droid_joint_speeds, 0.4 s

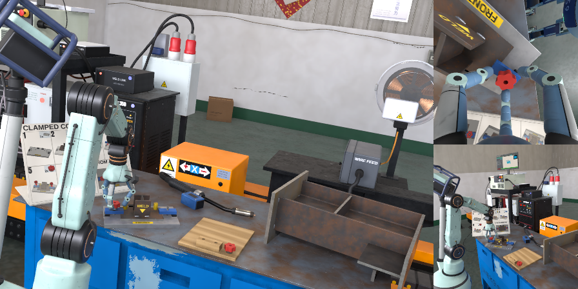R joints -15 -8 121 -4 56 -117, 316 84 961, 0 0 -100, -69 72 0, 50, tips 0 -33 146, 28 16 146, -28 16 147. Torso joints 155. Base. Camera -982 -718 1624, 91 32 -26, 36 -92 13

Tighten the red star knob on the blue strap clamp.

[0.00, -0.01, 0.01, -0.01, -0.02, -1.98, 0.65, 0.000, 0.000, 0.000, 0.000, 0.000, 0.000, 0.000, 0.000, 0.000, 0.000, 0.000, 0.000, 0.000]
